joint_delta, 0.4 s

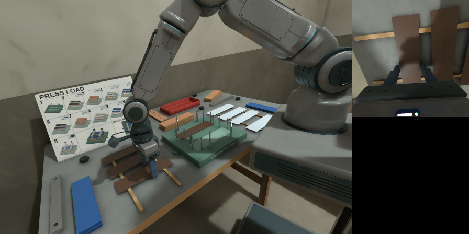R joints -37 50 9 97 -11 34 -24, 447 371 17, -1 0 -100, 97 -24 -1, 58. Torso joints 586. Base. Camera 61 612 404, 63 -65 -42, -75 -66 -10

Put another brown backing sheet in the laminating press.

R502491502502501506499491 B500500500
